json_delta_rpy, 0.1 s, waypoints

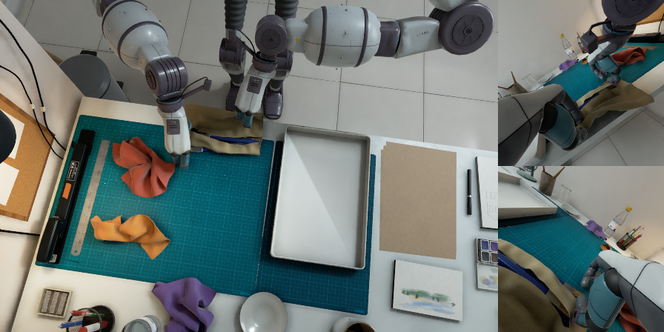R 592 -147 9, 1 0 -100, 99 12 1, 9, tips 24 37 132, 26 79 135, 8 54 93. L 466 12 47, 3 -7 -100, -99 11 -3, 0, tips 22 -50 151, 29 -69 154, 6 -69 153. Base. Camera 924 78 1038, -29 -3 -96, -14 99 1

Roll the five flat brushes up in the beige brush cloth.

{"right": {"position": {"x": 0.7, "y": 0.4, "z": -4.7}, "thumb": {"thumb_x": -0.2, "thumb_y": -0.9, "thumb_z": 0.8}, "index": {"index_x": 0.0, "index_y": -1.0, "index_z": 0.0}, "middle": {"middle_x": -0.1, "middle_y": 0.0, "middle_z": 0.0}}, "left": {"position": {"x": 0.6, "y": -0.2, "z": -0.8}, "rotation": {"roll": 0.0, "pitch": -0.2, "yaw": 0.0}, "thumb": {"thumb_x": 1.4, "thumb_y": -5.2, "thumb_z": -1.8}, "index": {"index_x": 0.5, "index_y": 4.6, "index_z": -1.3}, "middle": {"middle_x": 0.1, "middle_y": -0.3, "middle_z": -0.4}}, "base": {"forward": -0.1, "left": 0.1, "turn_left": 0.0}}
